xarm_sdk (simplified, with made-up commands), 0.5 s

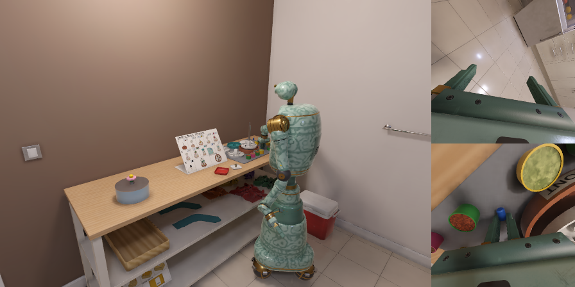R 385 -425 882, 13 -10 -99, 56 83 -1, 15. L -77 326 589, -75 26 -60, -18 80 57, 110. Base. Camera -395 1623 1621, 52 -80 -30, -84 -54 0
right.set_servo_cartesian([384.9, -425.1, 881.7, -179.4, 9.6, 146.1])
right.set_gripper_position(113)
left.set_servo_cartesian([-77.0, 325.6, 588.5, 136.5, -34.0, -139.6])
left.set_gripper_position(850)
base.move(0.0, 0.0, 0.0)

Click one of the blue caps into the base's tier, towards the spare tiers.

right.set_servo_cartesian([385.1, -425.3, 882.3, -179.4, 9.6, 146.1])
right.set_gripper_position(206)
left.set_servo_cartesian([-77.0, 325.5, 588.6, 136.5, -34.0, -139.6])
